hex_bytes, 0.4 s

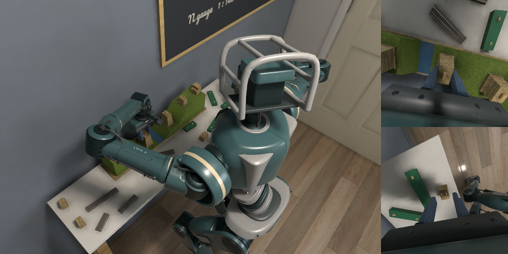R 287 976 1037, 0 100 0, 63 0 -78, 39. L -172 963 796, 0 100 1, -67 0 -74, 31. Base. Camera 1034, 3 75 66, 100 -3 0

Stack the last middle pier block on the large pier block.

8007FE96E800800800A527FC7F47927F580980C92D800800800
